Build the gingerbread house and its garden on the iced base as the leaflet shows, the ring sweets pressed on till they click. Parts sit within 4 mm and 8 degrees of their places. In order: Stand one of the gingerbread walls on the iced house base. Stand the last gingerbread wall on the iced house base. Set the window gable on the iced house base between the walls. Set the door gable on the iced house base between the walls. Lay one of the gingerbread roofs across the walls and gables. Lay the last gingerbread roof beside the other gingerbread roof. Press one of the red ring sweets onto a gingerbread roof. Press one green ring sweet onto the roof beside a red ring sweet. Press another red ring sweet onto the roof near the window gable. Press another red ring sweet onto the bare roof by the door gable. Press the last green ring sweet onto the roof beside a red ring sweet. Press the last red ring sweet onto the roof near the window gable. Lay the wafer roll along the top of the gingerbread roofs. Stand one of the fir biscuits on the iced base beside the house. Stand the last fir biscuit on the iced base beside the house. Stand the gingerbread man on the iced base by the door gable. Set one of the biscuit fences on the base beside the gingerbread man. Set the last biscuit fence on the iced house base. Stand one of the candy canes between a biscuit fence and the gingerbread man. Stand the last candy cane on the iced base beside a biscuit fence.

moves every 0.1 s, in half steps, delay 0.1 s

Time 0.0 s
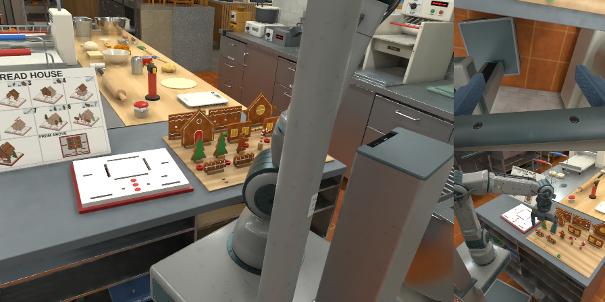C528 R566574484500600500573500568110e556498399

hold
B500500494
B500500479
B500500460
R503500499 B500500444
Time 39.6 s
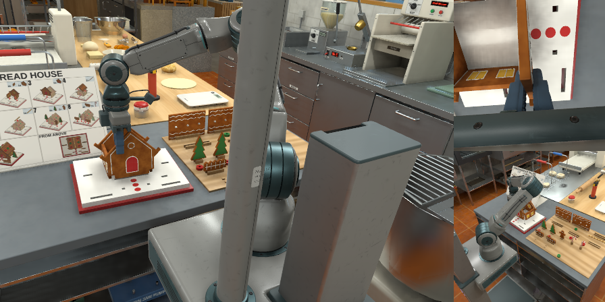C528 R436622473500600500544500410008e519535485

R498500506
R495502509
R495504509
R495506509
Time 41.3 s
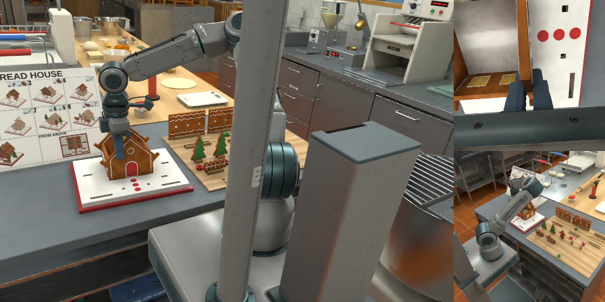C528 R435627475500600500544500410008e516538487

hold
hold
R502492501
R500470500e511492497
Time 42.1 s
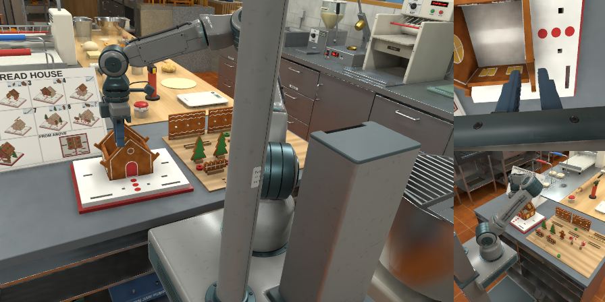C528 R437612478500600500544500410021e522533484

R551446579500498500506e561492498
R560466591e562504503
R561478594e557510505
R562488596500498500500e552516508
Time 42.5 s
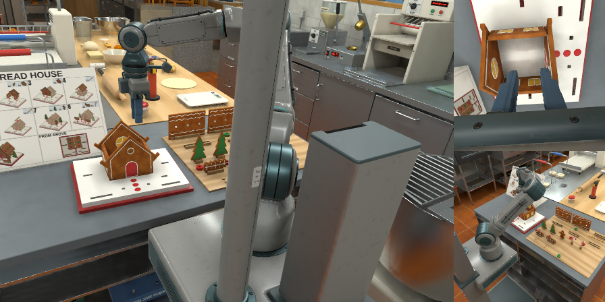C528 R449603496500600500545500411027e535533484

R562494596e547518509
R562498596e541522509
R562500596e535522510
R562504596501498498500e530524511
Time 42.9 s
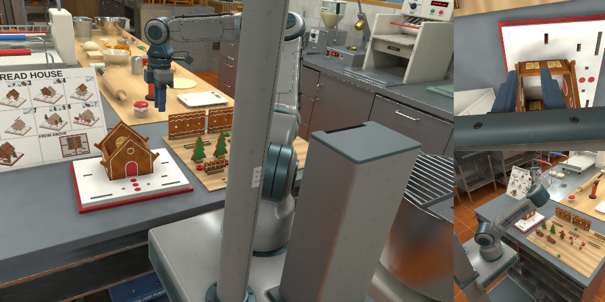C528 R462602516500600500546500411027e544538486

R562506596e526526511
R562510596502498501500e523530513
R562510596502498501500e519530514
R562512596e510530515
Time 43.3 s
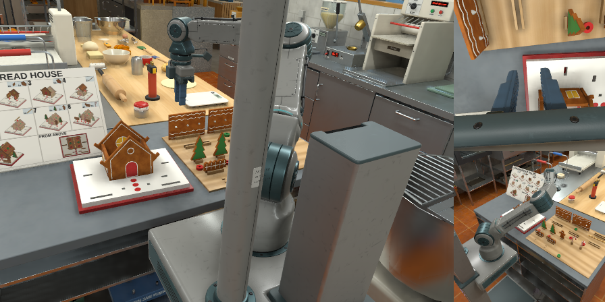C528 R476604536500600500547500412027e549544489

R560514596e503534518
R561518594501498498500
R561520594
R561524594502498501500
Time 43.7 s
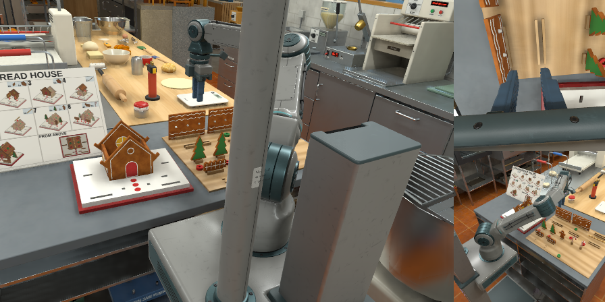C528 R489607556500600499548499412027e549551493

R559528593502498501500
R558536589
R549542578
R532542555
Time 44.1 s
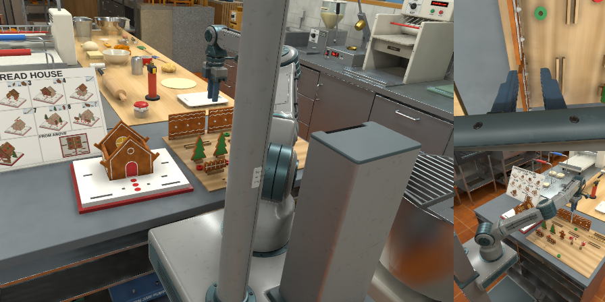C528 R501615574500600499549499413027e543562498

R517534530
R505518512502498499500
R501506504
hold
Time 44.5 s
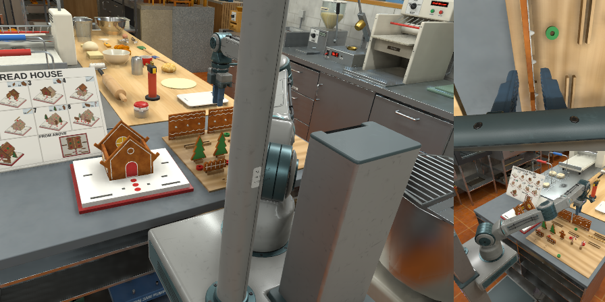C528 R504619578500600500550500413027e541565499

hold
R509516505
R519534507
R517542507
R506536502
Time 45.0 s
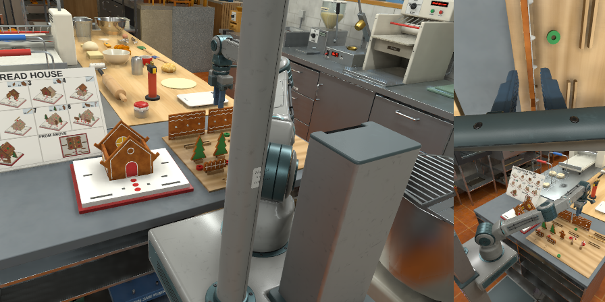C528 R506624579500600500550500413027e542568500

R498522499
hold
hold
R500500500500500500474
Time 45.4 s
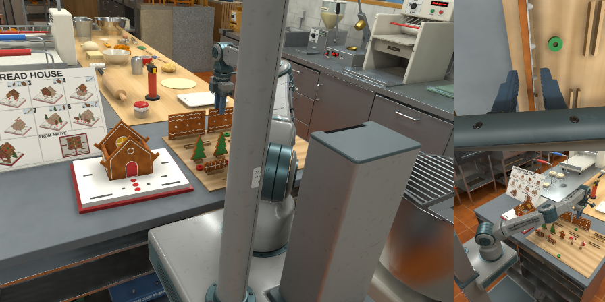C528 R506628580500600500550500413027e543569500

hold
hold
hold
R500496500
R500476500
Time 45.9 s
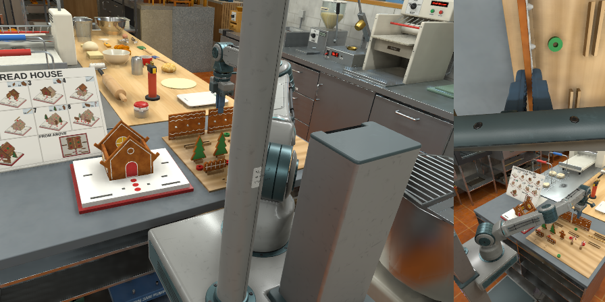C528 R506628580500600500550500413007e543569500

R500448500
R499418498503492497500
R498400493504484493500
R497392489503476488500
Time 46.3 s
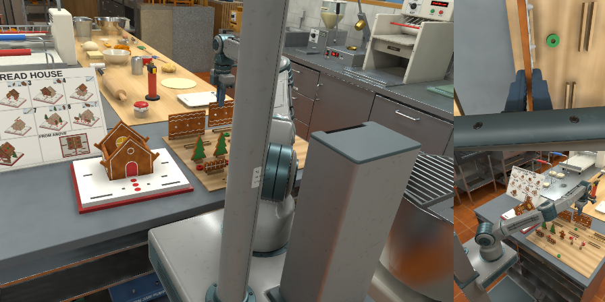C528 R506615579502600501553500415007e540562498

R493392481504470485500
R485398471505468483500
R480404459505468483500
R469416446503466482500
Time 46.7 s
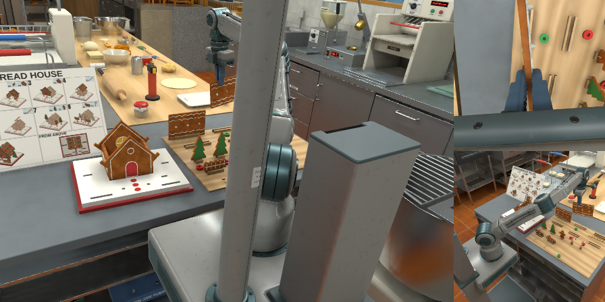C528 R504593575512599506569496428007e536550494

R461430433501466482500
R451448422501468482500
R447466415501468482500
R444482412499468481500e503464476
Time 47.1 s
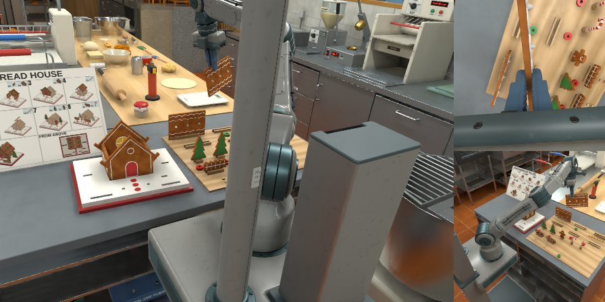C528 R495580560523597512584486447007e537538487

R442494411497468481500
R441504413495468480500
R439510412496468478500e471468477
R439516412496470478500e459466474
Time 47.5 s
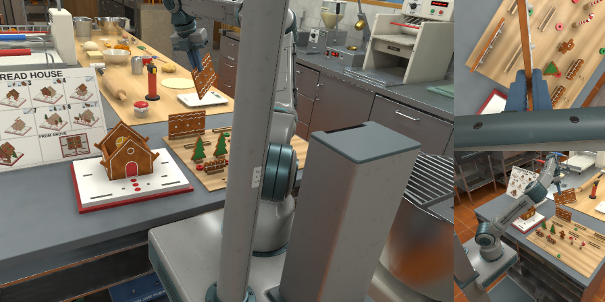C528 R483579542534593517591473468007e534531482

R441520415493470479500e455474481
R440526417491470479500
R442528417492470477500
R440532417492472477500e439496489
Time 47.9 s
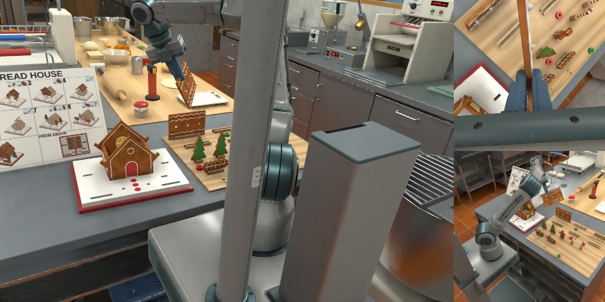C528 R470584524544587521590457490007e524528480

R442532417492472477500e430492483
R442536419492472477500e427504488
R443540422490472476500
R445544422488474476500e427544517
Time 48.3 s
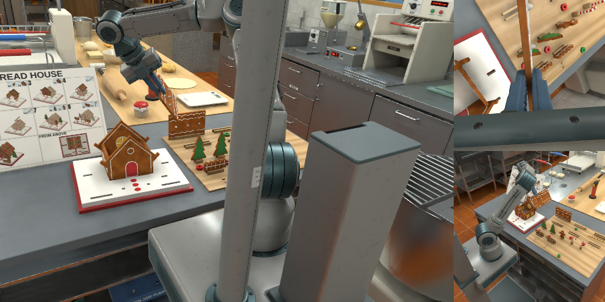C528 R457592507553580527581442511007e509529478

R456538436489478480500e442566536
R477522464495488488500e469552529
hold
hold
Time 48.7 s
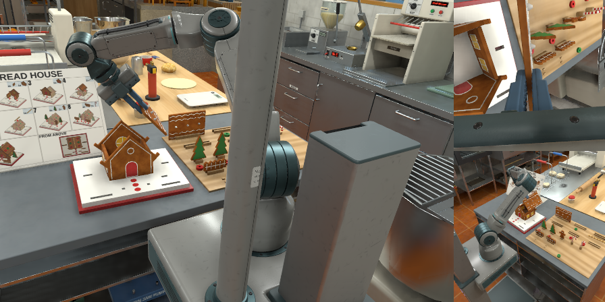C528 R450598496559575529571434525007e501538482

hold
R499500502
hold
R506494502
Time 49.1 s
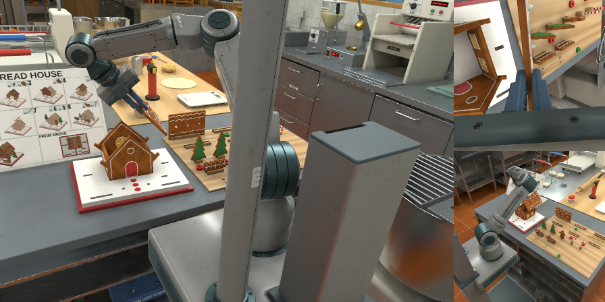C528 R450598496559575529571434524007e501538482

R511490505498502501500
R516484509
R521478512498504501500
R528474512498504501500
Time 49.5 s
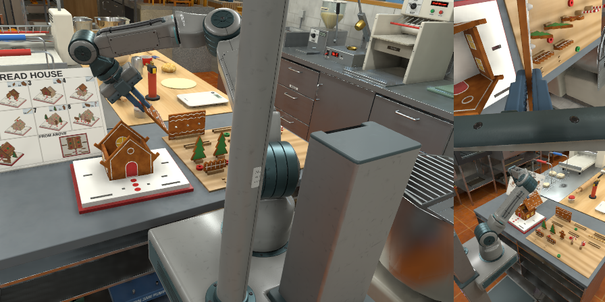C528 R452596498559576527572435524007e505536482

R534468514497506503500
R540464513495506503500
R544460514495506503500
R548456513495506505500e550466483
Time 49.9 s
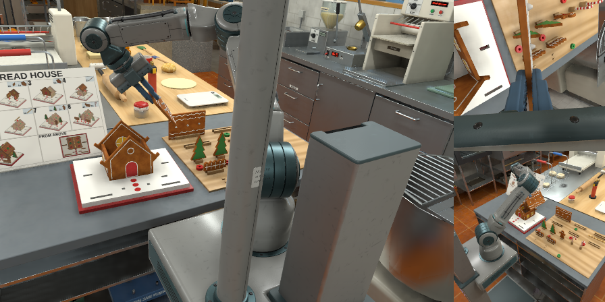C528 R460589500558578523575438523007e514532481

R553452511495508505500e554462478
R556448507495508505500e556464476
R559446506492506506500e559466473
R562444503492506506500e562464465
